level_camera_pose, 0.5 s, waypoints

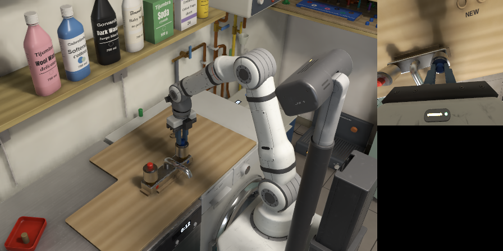R -28 1010 1237, 0 100 0, 76 0 65, 21. Base. Camera 1147, 0 61 80, 100 0 0
R493753559500600500576500565021 B500500500

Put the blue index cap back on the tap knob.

R493758559501600499576500565000
